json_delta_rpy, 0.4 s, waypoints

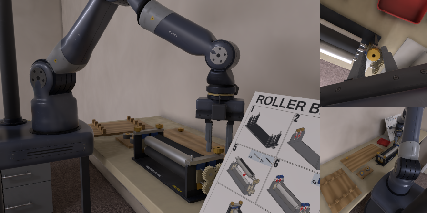R 367 -452 117, -1 0 -100, 71 -71 -1, 34. Base. Camera -94 -979 337, 48 86 -17, 87 -49 0

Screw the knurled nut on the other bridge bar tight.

{"arm": {"position": {"x": 0.2, "y": 0.4, "z": 0.0}, "rotation": {"roll": 0.2, "pitch": 0.1, "yaw": 28.2}}, "base": {"forward": 0.0, "left": 0.1, "turn_left": 0.0}}
